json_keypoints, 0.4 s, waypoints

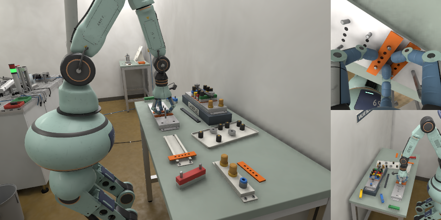R 313 87 29, 0 9 -100, 0 -100 -9, 23, tips 0 -24 133, 15 10 131, -15 10 131. Base. Camera 116 -816 390, 21 91 -35, 97 -24 -4
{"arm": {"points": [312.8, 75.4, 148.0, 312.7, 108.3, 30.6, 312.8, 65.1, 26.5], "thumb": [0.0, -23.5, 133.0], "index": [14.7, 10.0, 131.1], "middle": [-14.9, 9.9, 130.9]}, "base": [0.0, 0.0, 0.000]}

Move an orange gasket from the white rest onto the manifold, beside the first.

{"arm": {"points": [312.9, 75.4, 150.0, 312.9, 113.2, 33.0, 313.0, 60.2, 28.1], "thumb": [0.0, -26.4, 132.0], "index": [22.8, 13.1, 132.1], "middle": [-22.8, 13.0, 131.8]}}
